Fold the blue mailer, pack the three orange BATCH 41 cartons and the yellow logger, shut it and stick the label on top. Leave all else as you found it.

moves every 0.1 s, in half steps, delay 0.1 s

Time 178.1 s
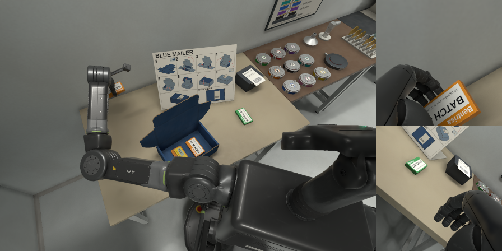C559 R641689341491599515446483582050t515514624i521579626m504579625r488580622l472582610e692665247 L416669399501600505546504411050t515486624i521421625m504421625r487422622l472424609e431650301

L587426498504542499500
L590428498504544499500
L594430497504546499500
L596436496504546499500
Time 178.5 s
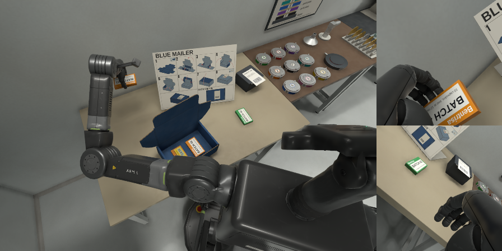C559 R641689341491599515446483582050t515514624i521579626m504579625r488580622l472582610e692665247 L434654398502600508517507402050t515486624i521421625m504421625r487422622l472424609e431648303

L599444497504548499500
L600452495506550501500
L603458496507550499500
L606464493506550498500
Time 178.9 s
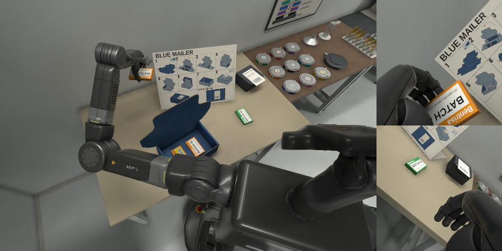C559 R641689341491599515446483582050t515514624i521579626m504579625r488580622l472582610e692665247 L454643398505599510482511402050t515486624i521421625m504421625r487422622l472424609e432643307

L609468494506552498500
L609470494506552498500
L609470494506552498500
L600474495504548499500
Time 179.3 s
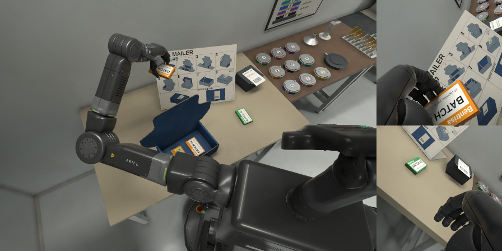C559 R641689341491599515446483582050t515514624i521579626m504579625r488580622l472582610e692665247 L477637396509599512448515416050t515486624i521421625m504421625r487422622l472424609e432635311

L582480497504540499500
L557486499504528499500
L527492499t498488499r501503499
hold
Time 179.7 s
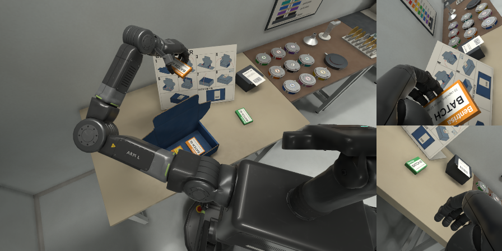C559 R641689341491599515446483582050t515514624i521579626m504579625r488580622l472582610e692665247 L492633396512599512428517433050t515486624i521421625m504421625r487422622l472424609e434625315

L500500500499500498500
hold
hold
Lt500488499r500502500
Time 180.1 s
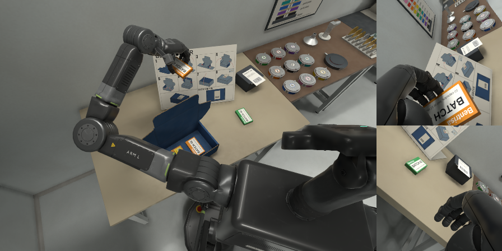C559 R641689341491599515446483582050t515514624i521579626m504579625r488580622l472582610e692665247 L492633395513598512428517433050t514486625i521421625m504421625r488422621l472424609e434625315

B499499505
B496496514
B493493525
B490491535
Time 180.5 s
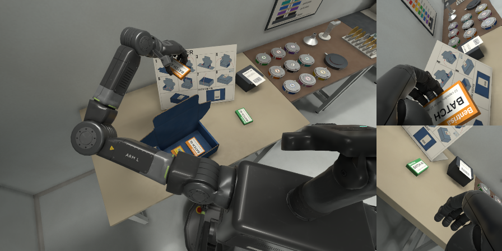C559 R639689342491599514444483581050t515514624i521579626m504579625r488580622l472582610e692665249 L489633393513598512430517431050t514486625i521421625m504421625r488421622l472424609e433625312

B488488545
Lt501489499 B486485555
B484484562
B483482567
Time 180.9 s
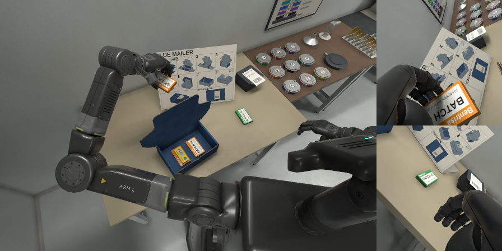C559 R631689346489599513433483572050t515514624i521579626m504579625r488580622l472582610e696665260 L474633374511598514441517421050t514486625i521421625m504421625r488422622l472424609e431625289

B482480573
B481479576
B480479579
B480479579
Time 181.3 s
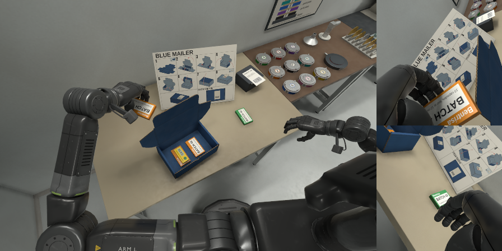C559 R616689349486599510418483555050t515514624i521579626m504579625r488580622l472582610e699665279 L457633342507598516460518410050t515487625i521421625m504421625r488422622l472424609e434625250

B480479578
B481479576
B482481572
B483482567
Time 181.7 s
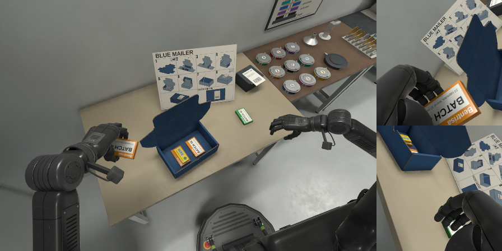C559 R601689349484599507408483535050t515514624i521579626m504579625r488580622l472582610e698665301 L448633305503598517482518403050t515487625i521421625m504421625r488422622l472424609e447625211

B484484560
B487487551
B489489542
B492492532
